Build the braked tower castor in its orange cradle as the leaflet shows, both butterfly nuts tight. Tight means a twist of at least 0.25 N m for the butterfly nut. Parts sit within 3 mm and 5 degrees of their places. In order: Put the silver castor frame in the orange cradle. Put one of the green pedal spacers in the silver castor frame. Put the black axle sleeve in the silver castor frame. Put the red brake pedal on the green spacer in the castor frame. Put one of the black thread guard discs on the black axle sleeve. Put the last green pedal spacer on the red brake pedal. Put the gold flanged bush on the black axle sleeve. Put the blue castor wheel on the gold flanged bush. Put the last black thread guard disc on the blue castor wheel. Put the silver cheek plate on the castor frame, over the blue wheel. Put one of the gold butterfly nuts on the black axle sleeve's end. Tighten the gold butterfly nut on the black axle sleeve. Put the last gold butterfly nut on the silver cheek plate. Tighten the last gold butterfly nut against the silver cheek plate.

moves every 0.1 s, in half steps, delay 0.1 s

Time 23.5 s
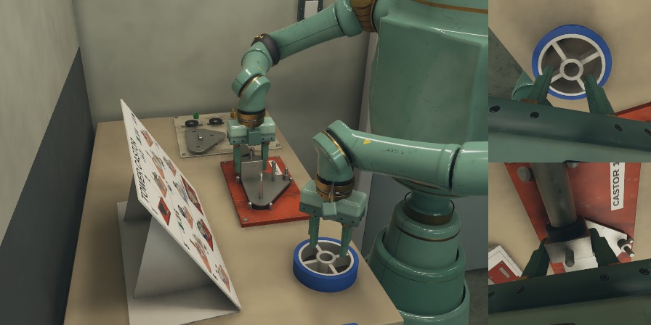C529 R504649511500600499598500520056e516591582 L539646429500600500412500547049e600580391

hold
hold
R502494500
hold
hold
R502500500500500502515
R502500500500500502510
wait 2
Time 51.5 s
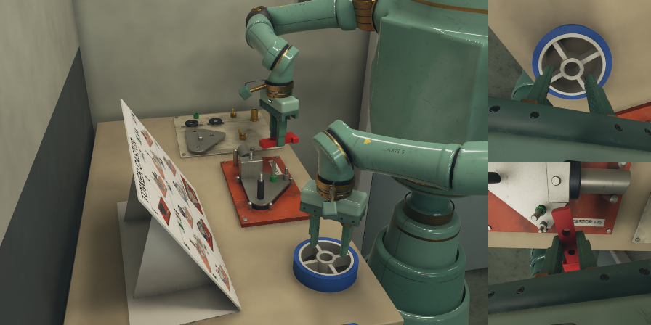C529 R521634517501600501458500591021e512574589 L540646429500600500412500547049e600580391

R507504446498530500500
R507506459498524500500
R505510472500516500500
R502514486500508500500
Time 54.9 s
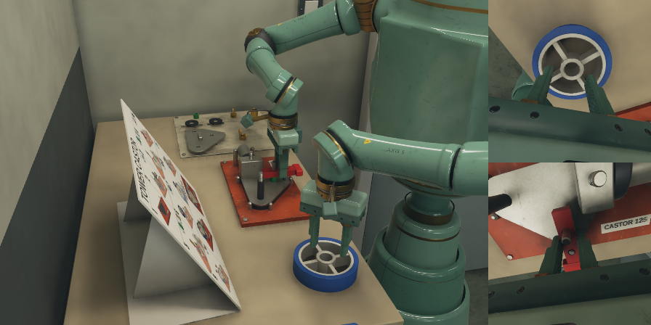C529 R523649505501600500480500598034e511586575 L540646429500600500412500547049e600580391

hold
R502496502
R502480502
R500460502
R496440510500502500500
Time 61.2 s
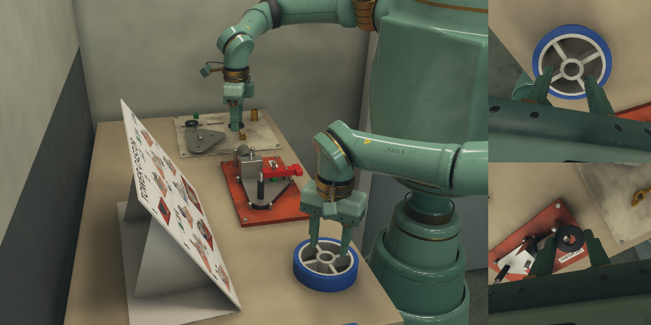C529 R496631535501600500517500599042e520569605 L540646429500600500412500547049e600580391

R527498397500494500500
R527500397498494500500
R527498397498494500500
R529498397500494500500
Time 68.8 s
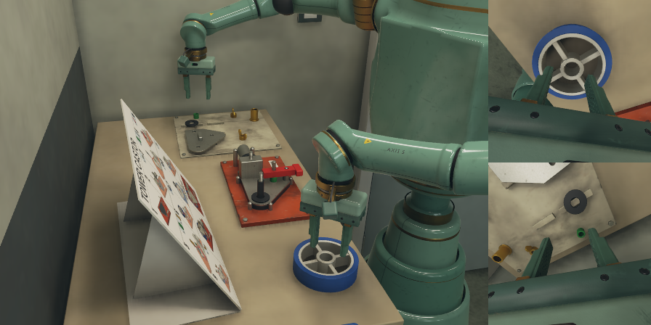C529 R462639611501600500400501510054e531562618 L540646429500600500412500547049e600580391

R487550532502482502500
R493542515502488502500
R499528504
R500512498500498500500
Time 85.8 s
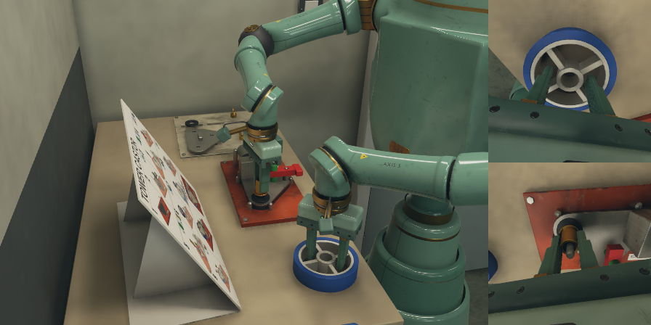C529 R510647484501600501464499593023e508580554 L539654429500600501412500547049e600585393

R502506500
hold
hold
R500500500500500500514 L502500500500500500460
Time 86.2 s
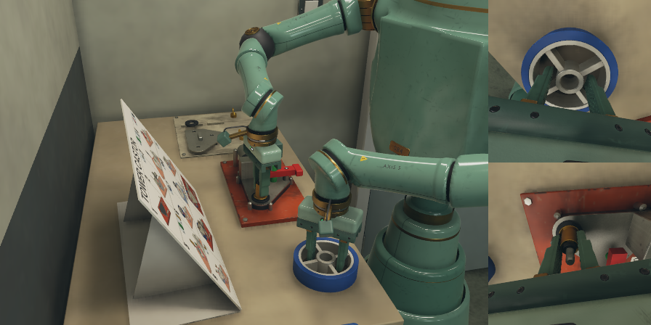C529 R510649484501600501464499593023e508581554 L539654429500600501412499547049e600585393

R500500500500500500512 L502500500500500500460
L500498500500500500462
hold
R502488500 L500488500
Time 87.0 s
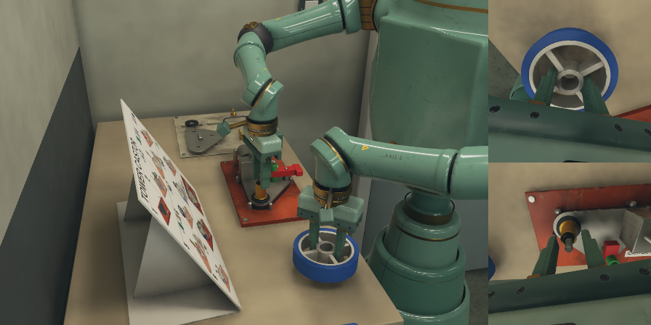C529 R509641484501600501464500593035e507578555 L538647429499600501412499548037e600582392

R475442563500512500500 L476416547500506498500
R461462587500516500500 L465426565500506500500
R457476598500516498500 L457438578500506500500
R457482598500514498500 L453454585500508500500
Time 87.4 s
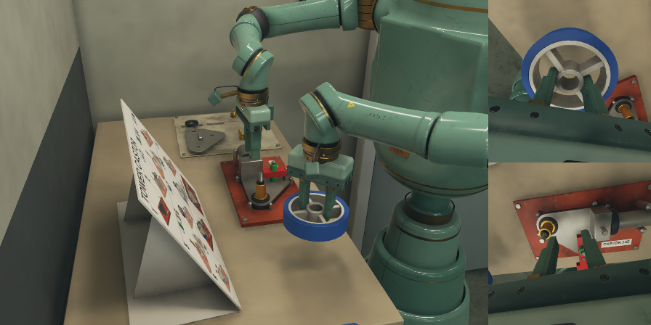C529 R503630498500600500472500596035e506570567 L532630440499600501414499552037e592573394

R460488597500514500500 L453468589500508500500
R459492599502516500500 L452476591500508502500
R459494599502516500500 L452482593500506502500
R457494598502516500500 L450488593500506502500
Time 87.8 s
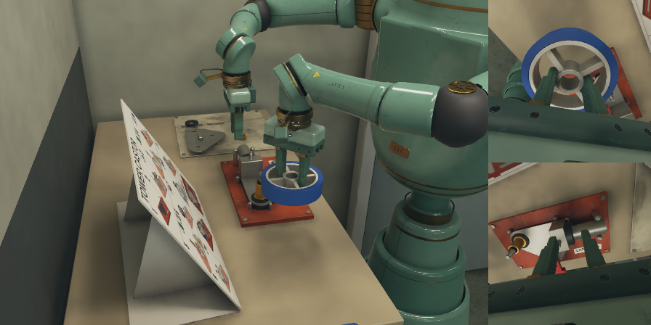C529 R494627519501600500483500599035e510567586 L522624459500600501418500557037e578568408

R460498597500514500500 L452494591502508502500
R457500598500516500500 L455498586502508502500
R460500597502516500500 L462502573
R460502597502516500500 L473506554500504502500
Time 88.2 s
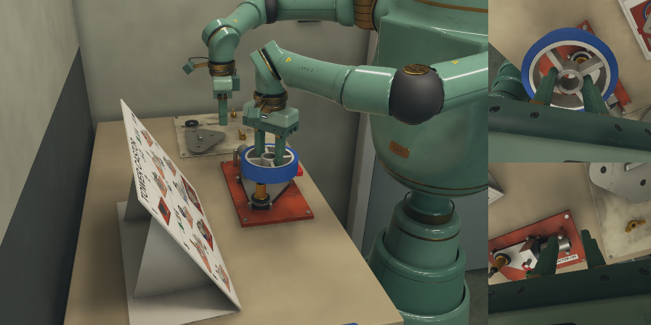C529 R485627540501600500495500600035e517564602 L512624478500600501420500561037e568567427

R460504597500514500500 L485514530
R460506597500514500500 L494514511
R458508596502516502500 L498510502
R458512596502516502500 L500504500
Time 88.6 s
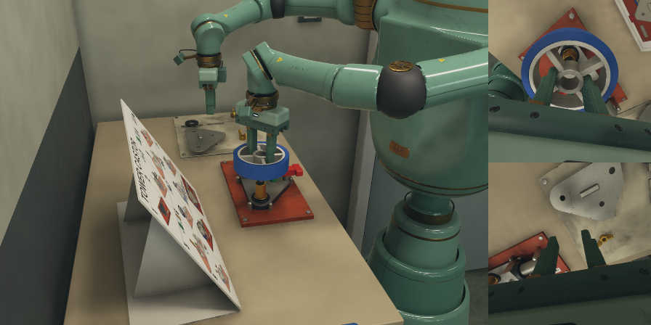C529 R476628560501600500505500600035e524563611 L509626484500600501421499562037e565569437

R460516597500516500500
R460518593500514500500
R460524595502514500500
R461532589502516502500
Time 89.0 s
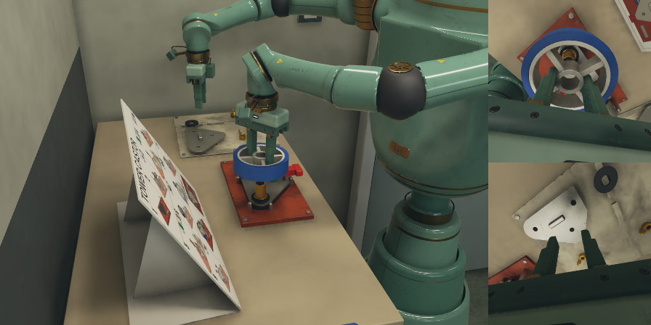C529 R466632581501600500517500599035e528562615 L509627484499600501421499562037e565570437

R464542585500516502500
R468550572500514502500
R477558553502512500500
R487554530502510500500
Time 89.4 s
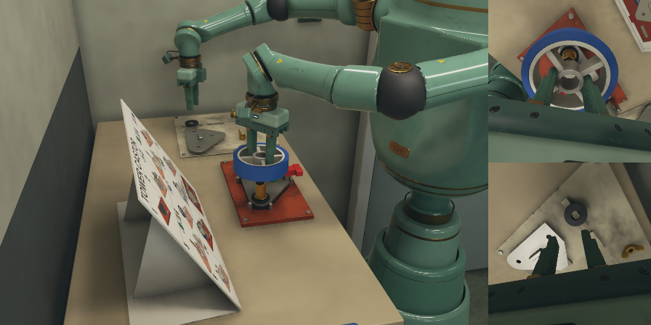C529 R459642598501600500528500596035e526565614 L509627484499600501421499562037e565570437

R494546513
R498530502500502502500
R500512498500502502500
hold
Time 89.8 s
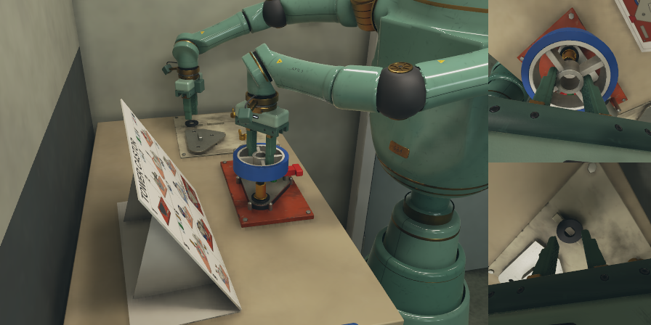C529 R458650601501600500532500595035e524569610 L509627484500600501421499562037e565570437

hold
hold
L502502500
L504510501
L504522501500500498500
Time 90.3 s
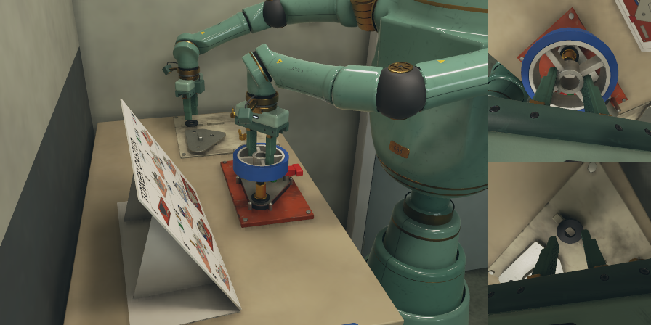C529 R458650601500600500532500595035e524569610 L509627484500600501421499562037e565570437

L502532500
L502532500
L502528500500498502500
L502518500500490502500
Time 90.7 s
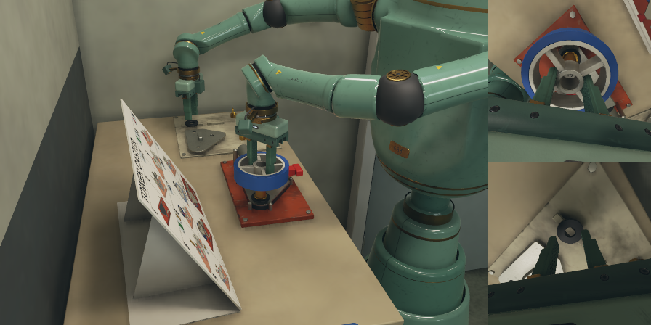C529 R458650601500600500532500595035e524569610 L509634484501600501421500562037e566573438

L502510500500482500500
L500508500500478500500
L500510500500478500500
L502506500500486500500
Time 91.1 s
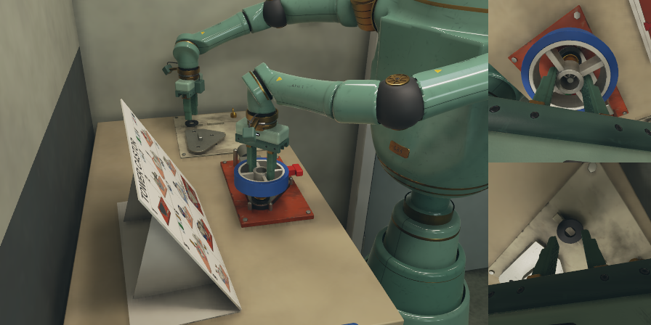C529 R458650601500600500532500595035e524569610 L509637484500600501415500552037e566575439

hold
hold
hold
R502514502502498500521 L500510500
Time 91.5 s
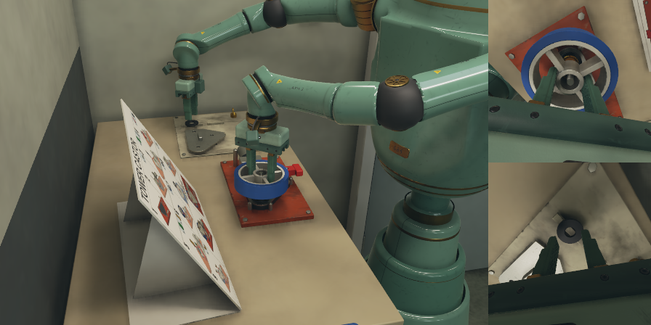C529 R458650601500600500532500595035e524569610 L509638484500600501412500547037e566576439

R502528502 L500524500
R502530500 L502528500
R502522500 L502522500
L502514500
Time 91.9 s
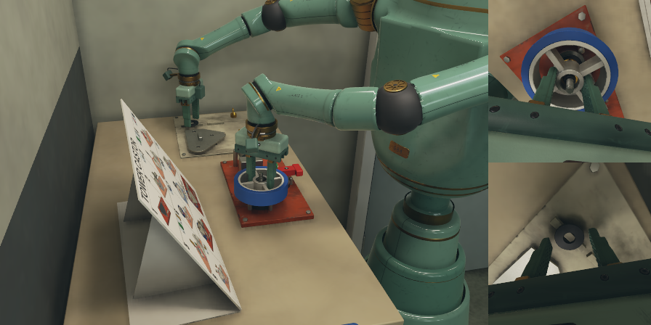C529 R458656601500600501531499595056e523572608 L509644484500600501412500547037e567579441

R502502500 L502508500
hold
hold
R500498500
hold
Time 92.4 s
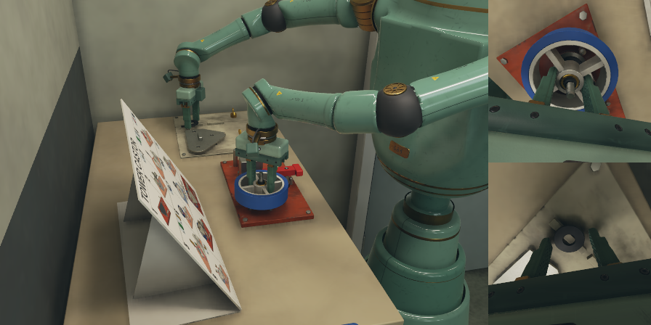C529 R458656601500600501531499595056e523572608 L509645484500600501412500547037e567580441

R500498500500498500460 L500500500500500500514
R502498500500500500460 L500500500500500500512
R502498500500500500460
R500500500500500500490
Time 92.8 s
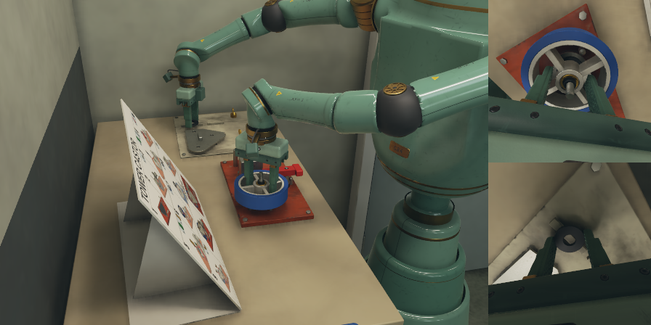C529 R458656601500600501531499595042e523572608 L509646484500600501412500547049e567580441

R500496500500500500490 L502496498
R502478498500500500490 L502480498
R503458496500498500500 L500460498
R510440479500494500500 L503436494
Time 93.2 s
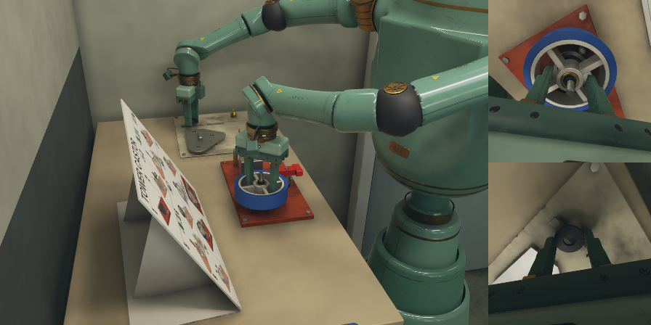C529 R458654601500600501530499595042e524571609 L509643484500600501412500547049e567579440

R521430459500490500500 L508422487
R531436434500490500500 L523426461e504452440
R538448417500490498500 L537442435
R542460408498488498500 L546460416
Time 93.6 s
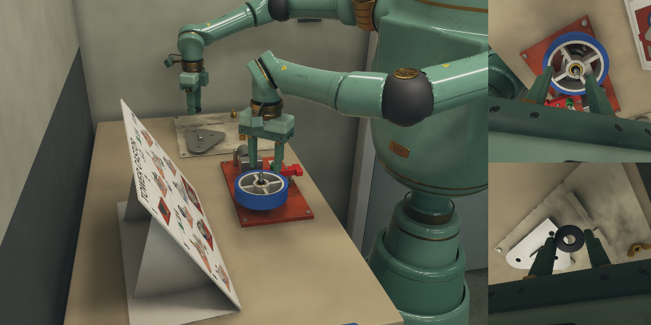C529 R462641591499600501524499597042e527565614 L512628478499600501412499547049e567571433

R542468404498488498500e494484497 L549474411
R545476402498488498500e491490492 L552482409
R543480402500488500500 L552488409
R545484402500488500500 L554492408
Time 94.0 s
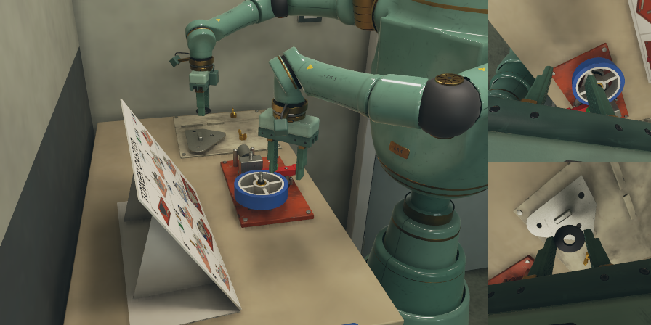C529 R471634571500600501515499599042e527563614 L523623460499600501412499547049e575567412

R545486402498488498500 L552494407
R545490400498488498500 L552496407
R543492402500488500500 L552500409
R543492402500488500500 L549504415
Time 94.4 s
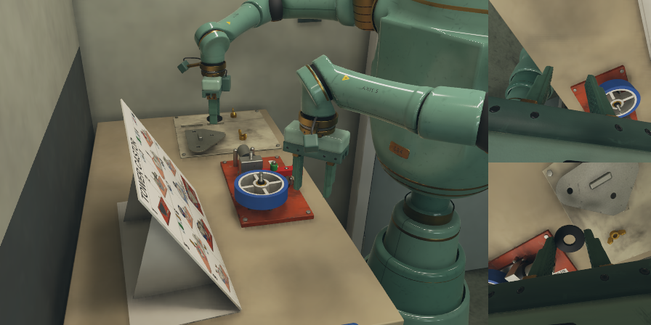C529 R481632550500600501507499600042e522564609 L533622441499600501412499547049e588566396

R545492400498488500500 L543506424
R545494400498488500500 L534508441
R545496402498490500500 L525510458
R543498402500488500500 L514506478
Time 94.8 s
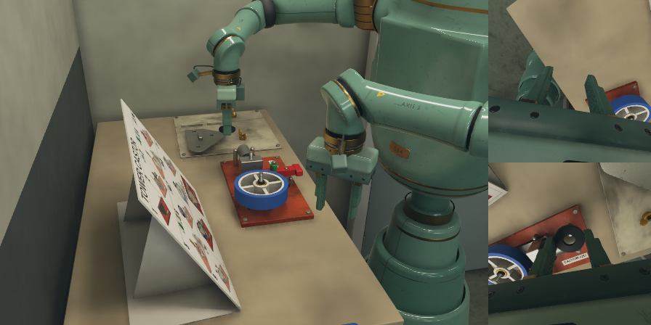C529 R490631529500600501498499600042e515567598 L542623426499600501412499547049e602566386

R543498402500488498500
R543500402500488500500
R543500402498488500500
R544500404498488500500
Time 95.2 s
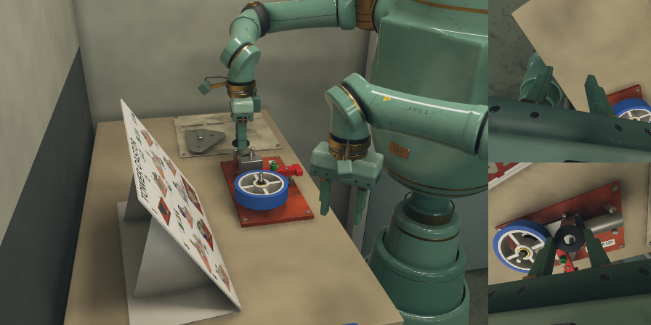C529 R499631508500600501489499599042e508569580 L543624424500600501412499547049e604567385

R544502406498490500500
R538504417498490500500
R530506432498492500500
R519510457
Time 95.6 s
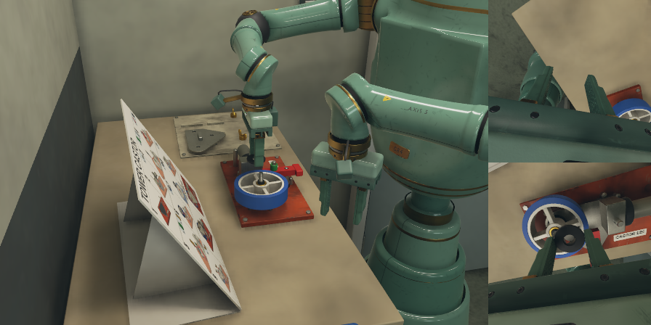C529 R508631489501600501482500598042e505572562 L543624424500600501412500547049e604567385

R512514478500496500500
R506512491
R502508498
hold
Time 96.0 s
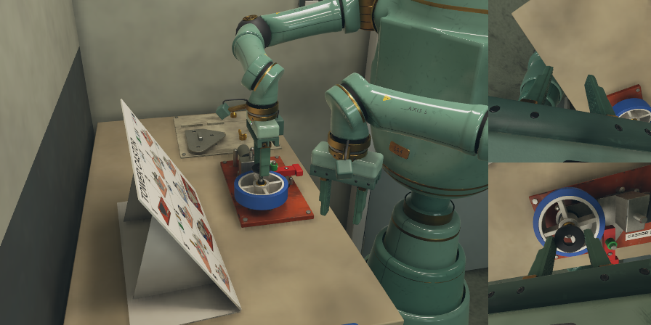C529 R510634484501600501479500598042e506574555 L543624424500600501412500547049e604567385

hold
R500498500
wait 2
R500502500
R502506500498500500500
R502520500
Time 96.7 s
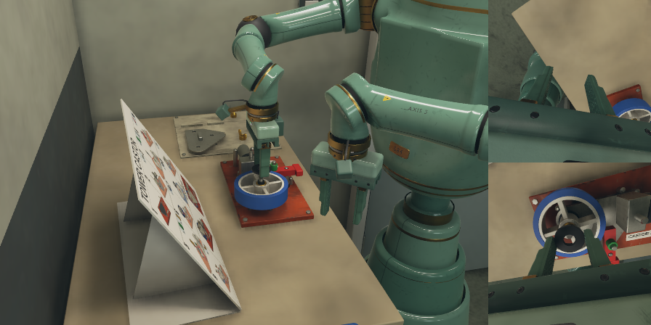C529 R510635484501600500479500598042e506574555 L543624424500600501412500547049e604567385

R500530500
R500528500
R502518500
R502512500500492500500
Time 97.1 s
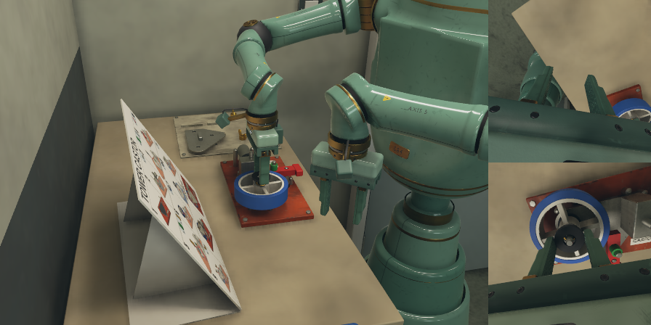C529 R510640484502600500480500598042e507577555 L543624424500600501412500547049e604567385

R500510500500482500500
R500508500500476500500
R500508500500478500500
R502504500500486500500
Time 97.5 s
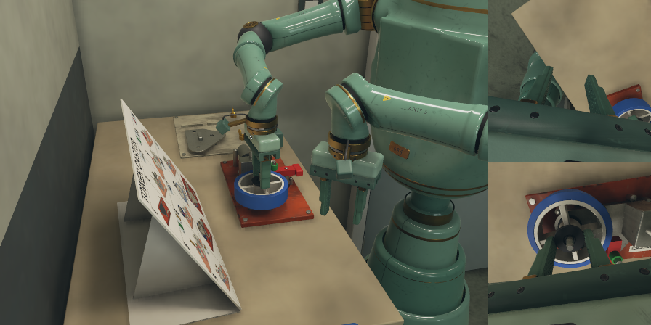C529 R510642484502600500469500595042e507577555 L543624424500600501412500547049e604567385

hold
hold
hold
R500500500500500500514
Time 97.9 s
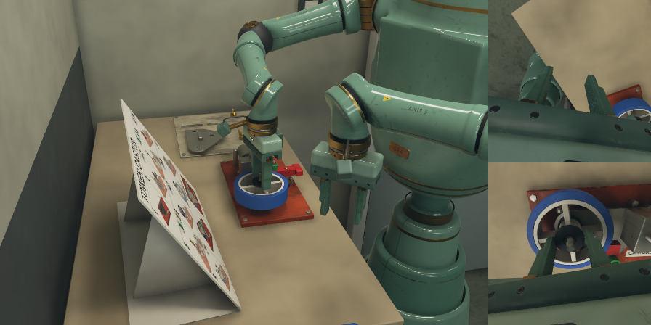C529 R510643484502600500463500593042e507577555 L543624424500600501412499547049e604567385

R500500500500500500512
hold
hold
R502488500
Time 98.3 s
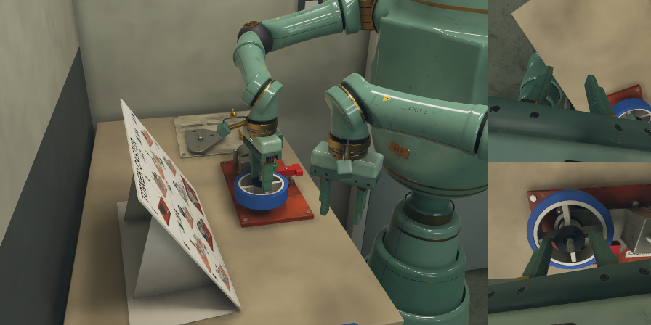C529 R510643484502600500463500593054e507577555 L543624424500600501412500547049e604567385

R502470502
R494454513500494500500
R484446536500480500500
R471452562500468500500
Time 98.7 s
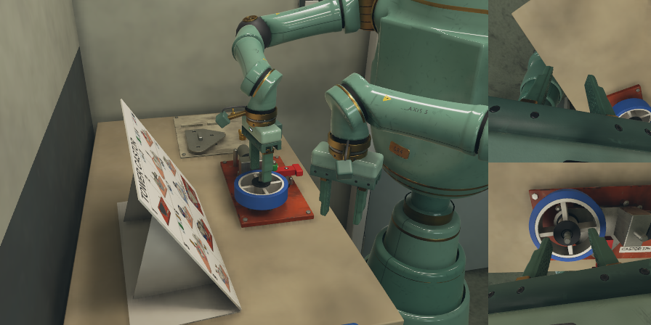C529 R509636486501600500460500592054e506574556 L543624424500600501412499547049e604567385

R462466581500464500500
R459480588500462500500
R456488592500462500500
R456490592502462500500
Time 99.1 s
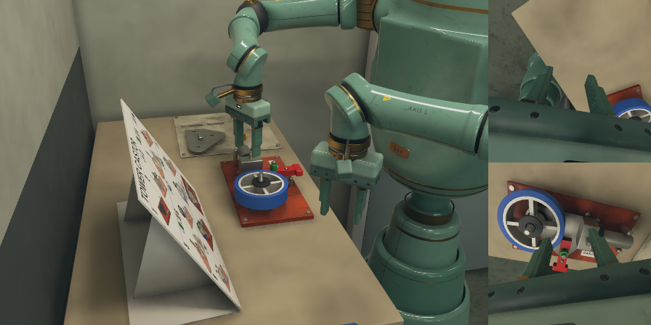C529 R499629505501600500434501575054e506565576 L543624424500600501412499547049e604567385

R456494592502462500500
R456496592502462500500
R456500592500462500500
R456502592500462500500
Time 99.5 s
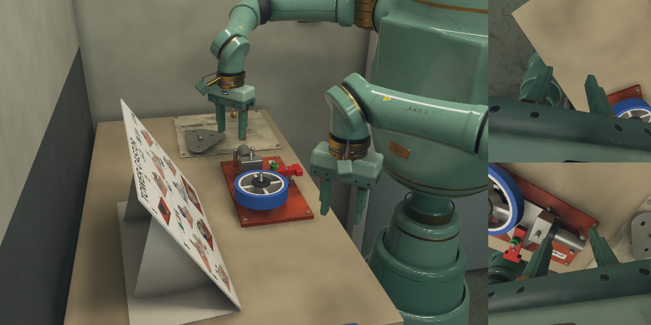C529 R491628522501600500418500557054e510562588 L543624424500600501412499547049e604567385

R456504592502462500500
R456506592502462500500
R456508592500462500500
R456512592500462500500
